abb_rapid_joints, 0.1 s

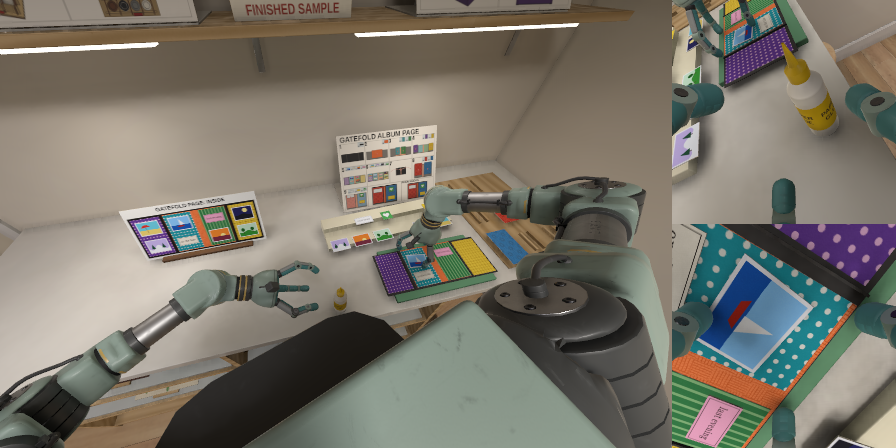R joints 42 78 -73 99 95 -73 60, 349 -501 31, -1 0 -100, 96 -28 -1, 98, tips 0 -57 147, 49 28 146, -49 28 146. L joints 48 26 -79 96 126 -49 35, 359 -106 119, -28 -88 -38, -96 28 6, 86, tips 0 51 146, 44 -25 147, -45 -26 147. Torso joints 492. Base. Head -29 49. Camera 94 -40 685, 58 -31 -75, -48 -88 0
T_ROB_R: MoveAbsJ [41.9,78.4,-73.2,99.4,95.2,-72.9,59.7], vmax, fine, tool0;
T_ROB_R: g_MoveTo 98.0;
T_ROB_R: Set_thumb [0.0,-57.5,146.9];
T_ROB_R: Set_index [49.2,28.4,146.4];
T_ROB_R: Set_middle [-49.2,28.2,146.4];
T_ROB_L: MoveAbsJ [47.9,26.0,-79.1,96.1,126.3,-49.0,35.3], vmax, fine, tool0;
T_ROB_L: g_MoveTo 85.8;
T_ROB_L: Set_thumb [0.0,51.0,146.3];
T_ROB_L: Set_index [43.7,-24.9,146.7];
T_ROB_L: Set_middle [-44.5,-25.9,146.6];
Set_torso [492.2];
Set_base [0.0,0.0,0.0];
Set_head [-28.5,48.7];

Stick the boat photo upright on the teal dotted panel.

T_ROB_R: MoveAbsJ [43.4,80.2,-72.3,101.8,97.1,-75.5,60.9], vmax, fine, tool0;
T_ROB_R: g_MoveTo 76.4;
T_ROB_R: Set_thumb [0.0,-45.5,146.9];
T_ROB_R: Set_index [38.2,22.4,146.4];
T_ROB_R: Set_middle [-38.2,22.2,146.4];
T_ROB_L: g_MoveTo 86.1;
T_ROB_L: Set_thumb [0.0,51.1,146.3];
T_ROB_L: Set_index [44.0,-25.2,146.7];
T_ROB_L: Set_middle [-44.7,-26.0,146.4];
Set_base [-0.1,0.1,0.0];
